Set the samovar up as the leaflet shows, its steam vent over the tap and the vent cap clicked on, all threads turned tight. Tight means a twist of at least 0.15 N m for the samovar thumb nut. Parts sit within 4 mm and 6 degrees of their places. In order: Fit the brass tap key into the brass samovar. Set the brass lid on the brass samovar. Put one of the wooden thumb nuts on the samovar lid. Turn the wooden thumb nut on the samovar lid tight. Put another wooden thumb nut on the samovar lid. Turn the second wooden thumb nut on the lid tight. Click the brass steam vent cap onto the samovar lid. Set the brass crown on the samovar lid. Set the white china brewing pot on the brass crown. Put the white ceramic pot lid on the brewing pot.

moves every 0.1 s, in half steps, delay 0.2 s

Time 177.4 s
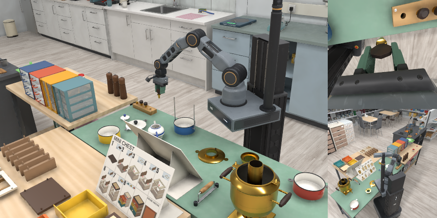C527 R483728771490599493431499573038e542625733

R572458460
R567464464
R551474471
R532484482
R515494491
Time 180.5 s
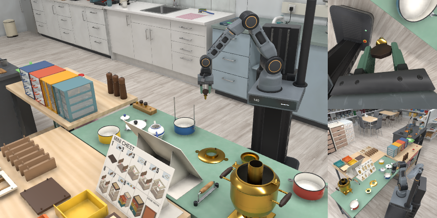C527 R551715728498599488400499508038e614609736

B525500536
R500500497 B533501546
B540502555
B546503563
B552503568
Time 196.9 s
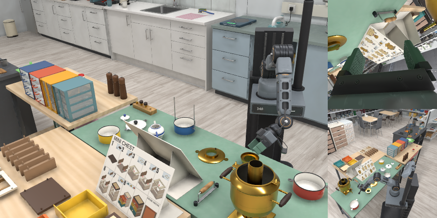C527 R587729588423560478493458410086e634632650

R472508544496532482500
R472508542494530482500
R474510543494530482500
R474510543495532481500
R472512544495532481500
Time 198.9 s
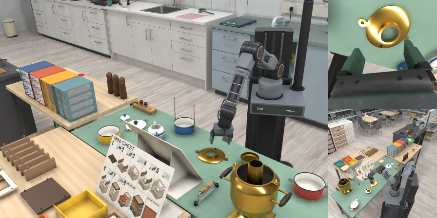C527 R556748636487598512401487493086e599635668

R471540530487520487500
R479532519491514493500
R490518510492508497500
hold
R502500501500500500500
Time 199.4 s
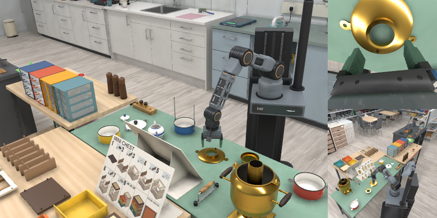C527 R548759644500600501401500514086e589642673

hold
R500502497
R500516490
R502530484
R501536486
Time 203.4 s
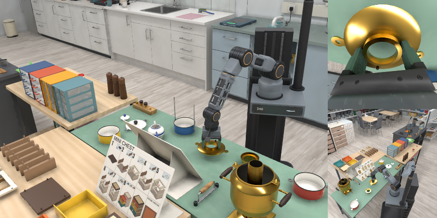C527 R547755640500600500401500516075e590640672

R467406497500524500500
R465402495500526500500
R464402494500528500500
R464400494500528500500
R465402495500526500500
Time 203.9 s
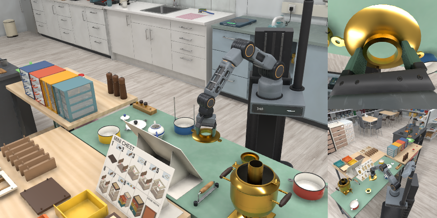C527 R538730639500600500408500539075e594631678

R462402496500526500500
R462402496500526500500
R462402493500526500500
R464404494500526500500
R461404495500526500500
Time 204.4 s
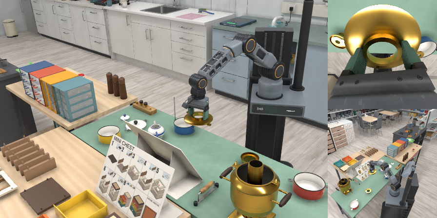C527 R527700638500600500422500563075e595627681

R467420497500522500500
R477444497500516500500
R487468497500508500500
R496488499
hold
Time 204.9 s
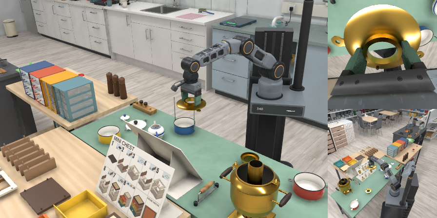C527 R521684637501600500433501574075e592630681

hold
B503500503
B511500510
B523500522
R502500494 B535501534
B545502544
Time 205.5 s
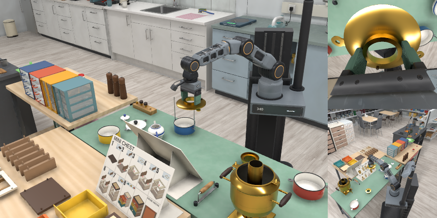C527 R521684632501600499431501573075e592630674

B552502550
B558503554
B561503558
B563504560
R501498498 B563504558
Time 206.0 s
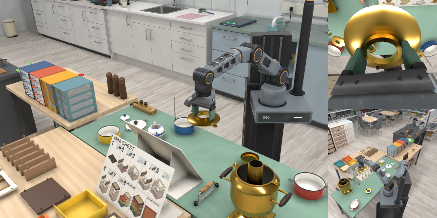C527 R536684582501600500419501559075e599630635

B558503553
B552502546
B544502540
B535501532
R500498503 B523501521
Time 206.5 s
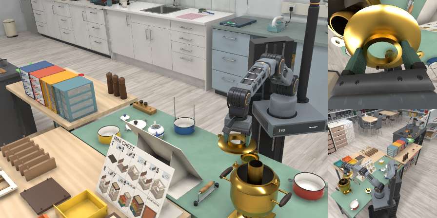C527 R564684530500600500409500541075e613630596

B511501510
R496496505
hold
hold
hold
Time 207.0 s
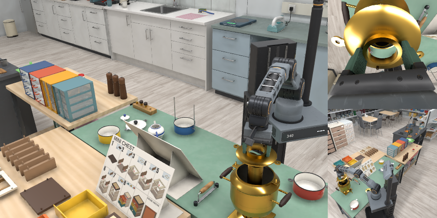C527 R572684518501600500407500536075e616630589

hold
R507508485 B500500500
R515520468
R519528464499500502500
R516526470
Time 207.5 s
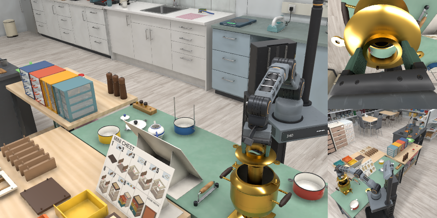C527 R573686516501600500407501536075e616633587

R509516482
hold
hold
hold
hold
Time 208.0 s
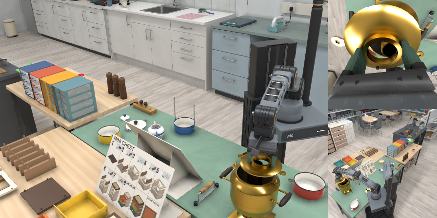C527 R576691510500600499407500536075e617637584

R496496518
R492494532
R490494538
R491498534
R494500521
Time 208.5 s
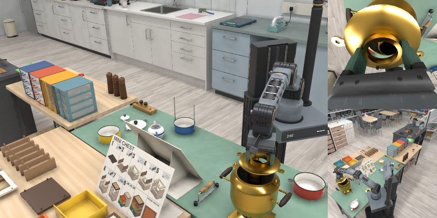C527 R575690515500600499407500536075e617631588

hold
hold
hold
R502510501500502500500
R503524502
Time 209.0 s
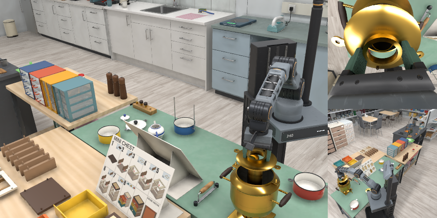C527 R574691518500600499407500536075e617629590

R502528501
R502524501
R499522502
R500524500
R500524500
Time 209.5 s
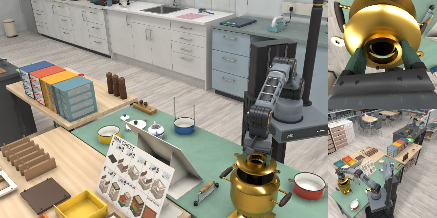C527 R574697518500600499407500536075e617630589

R500520500
R502510501
hold
hold
R500506500500498500500
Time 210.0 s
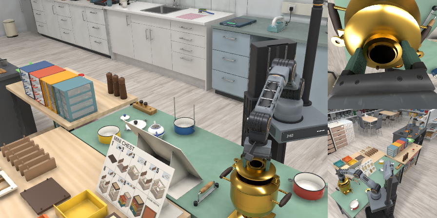C527 R574702518500600499407500536075e617631588

R500512500
R500516500501498498500
R500518500
R500516500
R500512500
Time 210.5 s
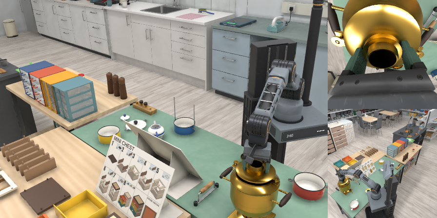C527 R574706518501600500406501535075e616633587

hold
hold
hold
R500500500500500500511
hold
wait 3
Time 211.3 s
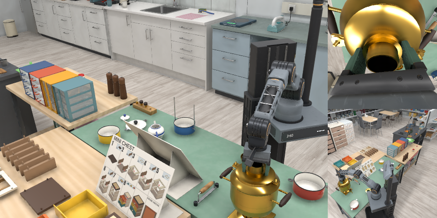C527 R574708518500600500406500535079e616633587

hold
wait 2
R500478500
R500452500
R500432500
R500422500
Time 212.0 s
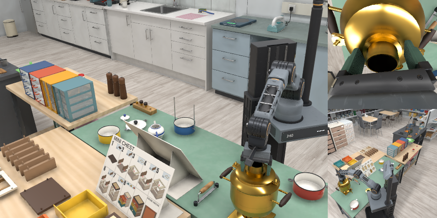C527 R574704518500600500406500535086e616632588

R500416500
R500420500
R500450500
R500484500
hold
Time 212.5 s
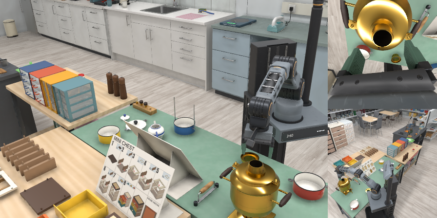C527 R574683518500600500406500535086e618628590

hold
hold
B494500504
B484500510
B473500518
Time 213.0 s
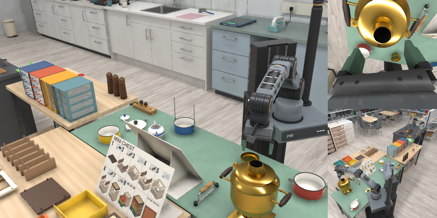C527 R574683519500600500406500535086e618628591

B463499525
R502498501 B455499531
B447498535
B442498537
B437498539
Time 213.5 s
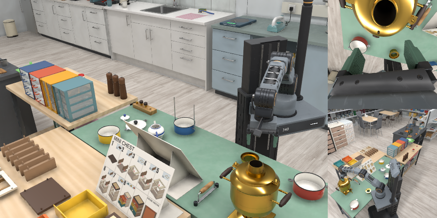C527 R583683534500600500403500526086e619628610

B435497540
B435497542
B437497539
B441498535
B447498531
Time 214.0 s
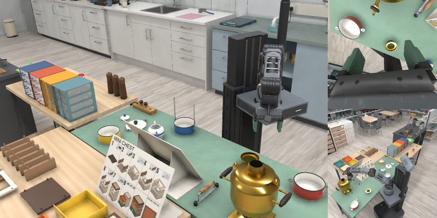C527 R594682560500600500400500510086e618628640

B455499528
B464499522
B473499516
R498502499 B484499509
B494500501
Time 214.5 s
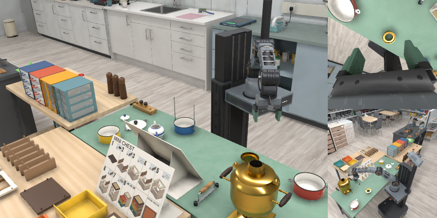C527 R599682577500600500400500500086e615628660

B495500492
B489500483
B482500471
B475501460
R497500500 B469501451
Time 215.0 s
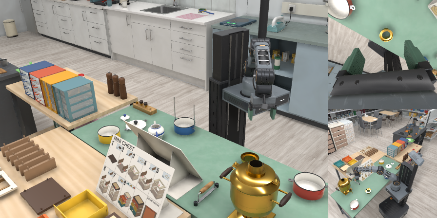C527 R589683584500600500400500504086e608628665

B464502444
B459502436
B455503430
R499500502 B452503425
B450504423
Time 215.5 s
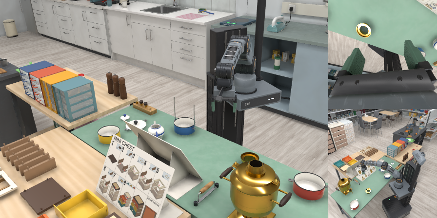C527 R547683612500600500404500526086e584628688

B450504423
R500498500 B449504423
B451504426
B453503429
B456503434
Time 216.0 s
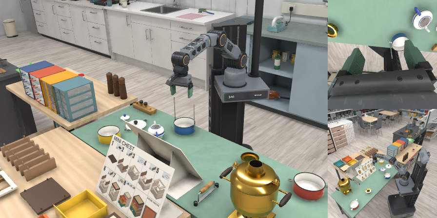C527 R503683664500600500416500554086e561628725

R503500500 B460503440
B465502447
B470502458
R502500497 B477501466
B484501476
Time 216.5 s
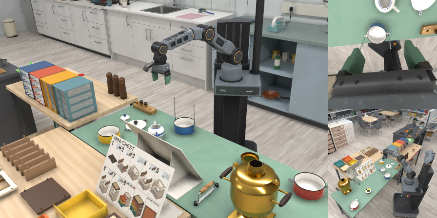C527 R481683710500600500430501571086e551628757

R501500496 B491501487
R501500496
hold
hold
hold
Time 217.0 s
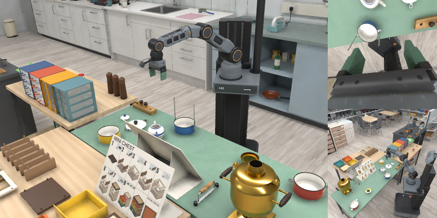C527 R479683720500600500433500574086e550628764

R496508515500500500460 B500500500
R489520530500500500460
R480536551500500500460
R475550570
R471558579500500500460
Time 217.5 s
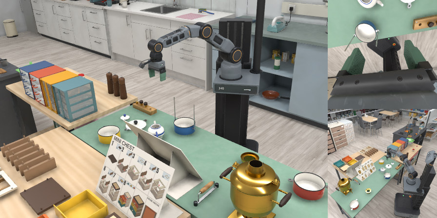C527 R476687727500600500433500574079e550627767

R471560582
R474562579
R473564576500498500500
R473566576
R473566576
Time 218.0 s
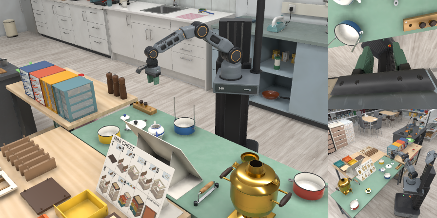C527 R468706750501600499432501573039e544629775

R474568574502500501500
R474568571
R474570571
R474570571
R475572570
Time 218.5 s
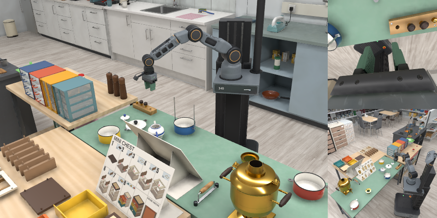C527 R462723769500600500432500573039e536637783

R477572568
R477572568502498501500
R479568562
R484552546
R489534530
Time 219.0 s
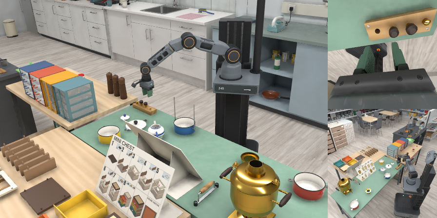C527 R456743788500600500431500573039e529652791

R494516513
hold
hold
hold
R492518497
R485536493
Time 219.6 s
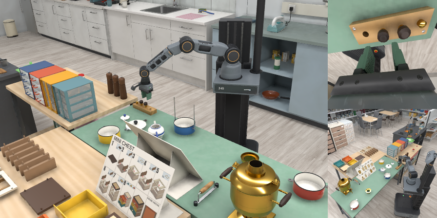C527 R454748792500600500431500573039e527656793

R487542494498500499500
R492538497
R497534500
R500530500
R500518500
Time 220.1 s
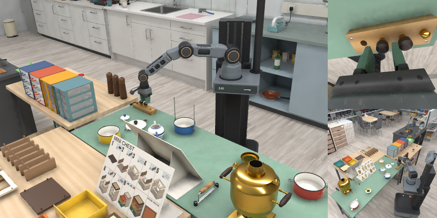C527 R451757791501600500431501573039e525668793

hold
hold
hold
R500500500500500500461
hold
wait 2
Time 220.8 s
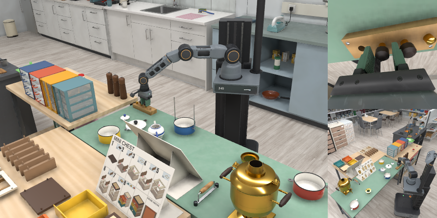C527 R451760791500600500431500573039e525669793

hold
hold
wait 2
R500484500
R500466500
R500444500
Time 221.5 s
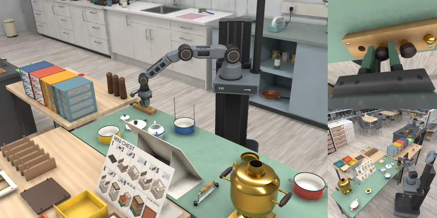C527 R451760791500600500431501573026e525668793

R500436500
R500456500500500500500
hold
R500500500
hold
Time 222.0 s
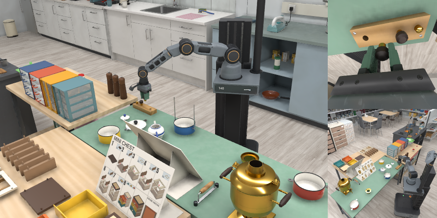C527 R451748791500600500431500573026e526660793

R503496500
R510486500
R522472502
R541450507
R558432510
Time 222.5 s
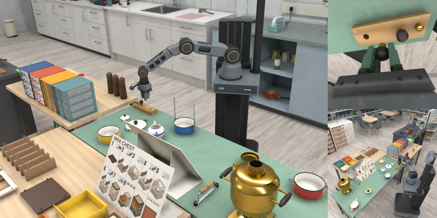C527 R453746791500600500431500573026e528654793

R568424511
R572426509
R574428510
R571434510
R555452508
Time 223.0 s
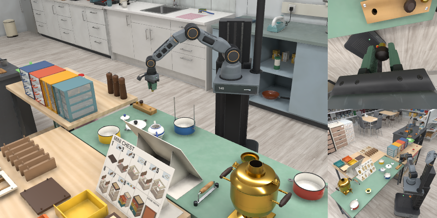C527 R470727793499600500431500573026e542628795

R536470506
R518486504
hold
hold
hold
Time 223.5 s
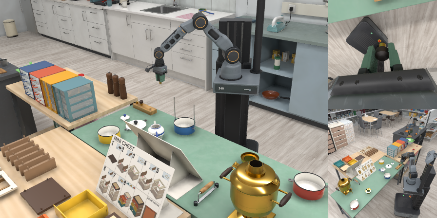C527 R481718795500600500431500573026e550619795

R501498498
B504500503
B512500509
B521500515
B529501521
B537501526
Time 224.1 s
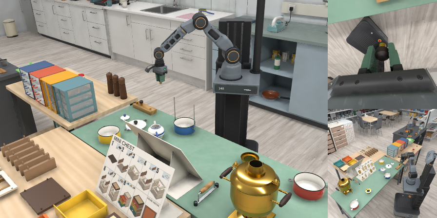C527 R481718789500600499430500572026e549619789

R500500497 B544501530
B550501533
B556502540
B560502543
R501500498 B565503545
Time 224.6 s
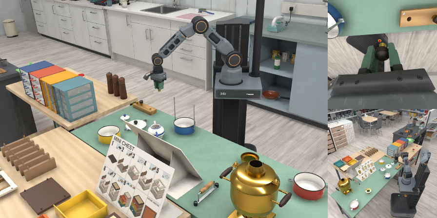C527 R478718752500600500422500563026e546619757

B567503547
B569503548
B568503547
B567503547
B566503546
